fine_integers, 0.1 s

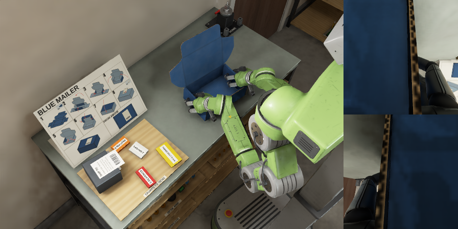R 528 -119 48, 73 -3 -68, 3 100 -1, 4, tips 18 -9 144, 18 11 142, -18 11 143, -18 -8 144. L 528 123 46, 71 1 -70, -2 100 0, 4, tips 19 9 143, 18 -11 142, -18 -12 143, -18 8 144. Base. Camera -160 757 1338, 44 -33 -83, -60 -80 0
52812,-11895,4759,355,23227,-274,372,1841,-909,14426,1842,1063,14182,-1842,1113,14306,-1842,-837,14407,52794,12336,4567,-207,23466,20,373,1857,876,14349,1842,-1097,14230,-1842,-1157,14309,-1842,787,14369,0,0,0

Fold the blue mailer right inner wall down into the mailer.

52718,-11867,4885,368,23182,-210,0,1849,757,13520,1842,-555,13412,-1842,-1166,13131,-1842,1751,12917,52693,12052,4707,-197,23468,-20,0,1855,-460,13563,1842,742,13272,-1842,1015,13193,-1842,-1724,12968,20,40,0
